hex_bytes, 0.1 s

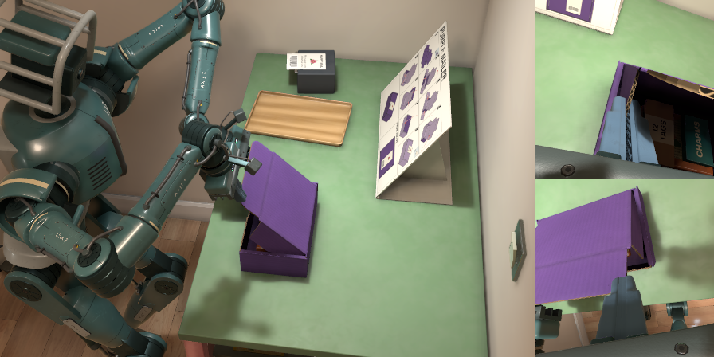R -93 1136 1043, 29 95 15, -15 20 -97, 0. L -35 1260 1252, 83 54 -12, -11 -5 -99, 2. Base. Camera 1391, -2 72 69, 100 3 0

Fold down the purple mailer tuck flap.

832706863802767808FFF800800800800800800FFF800800800
